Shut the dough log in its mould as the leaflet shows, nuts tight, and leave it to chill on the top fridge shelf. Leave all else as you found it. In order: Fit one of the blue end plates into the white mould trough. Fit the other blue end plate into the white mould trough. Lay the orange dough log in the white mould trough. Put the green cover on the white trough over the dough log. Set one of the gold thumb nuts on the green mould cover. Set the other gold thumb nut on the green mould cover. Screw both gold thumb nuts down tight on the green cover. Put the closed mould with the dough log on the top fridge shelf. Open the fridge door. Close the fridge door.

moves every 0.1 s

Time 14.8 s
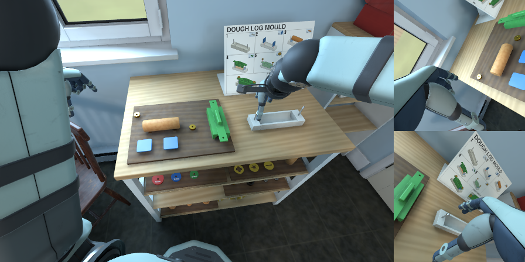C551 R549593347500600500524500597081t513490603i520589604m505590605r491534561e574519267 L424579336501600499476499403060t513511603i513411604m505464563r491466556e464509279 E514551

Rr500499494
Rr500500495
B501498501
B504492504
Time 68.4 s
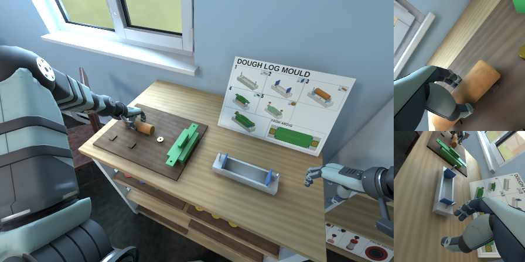C547 R580610298500600500445500583044t512511604i520567605m505567605r491534556e614537215 L437636382501600500458500409034t513483604i520436605m505436605r492466552e428536312 E524547

Lt501492499i500506499m500507499r500500498
Lt500496500i500503500m500504500r500500498
Lt500498500i500501500m500502500r500500498
Lt500499500m500501500r500499498
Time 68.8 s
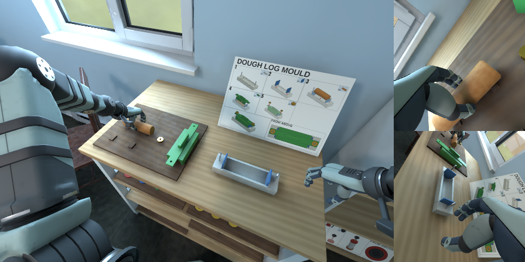C547 R580610298500600500444500583044t512511604i520567605m505567605r491534556e614537215 L437636382501600500458501409036t513485604i520436605m505437605r492466549e428536312 E524547

Lt500499500i500499500
Lt500499500m500501500r500499500
Lt499500500r500500502
Lm500501500r500501503
Lt500500499m500500499r500501503
Lt501495499i500501500m500502499
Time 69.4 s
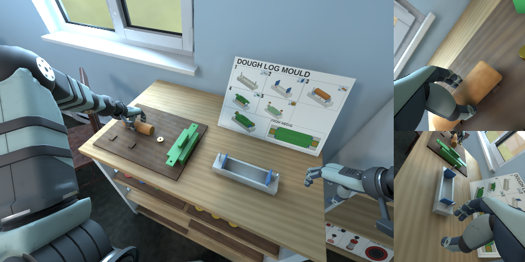C547 R580610298500600500445500583044t512511604i520567605m505567605r491534556e614537215 L437636382501600500458501409039t512488604i520435605m505435605r492466552e428536312 E524547

Lt501490499i500503500m500505499r500499500
Lt501487499i499505500m500506499r500500498
Lr500500498
Lt501487498i499507499m499508498r500500498
Li500507499m499509498r500500498
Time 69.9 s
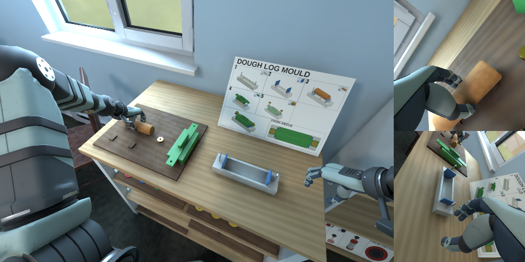C547 R580610298500600500445500583044t512511604i520567605m505567605r491534556e614537215 L437636382501600500458500409036t513485604i519436605m505436605r492466550e428536312 E524547

L500497499r500500498
L500494499r500499498
L500488498
L500478498
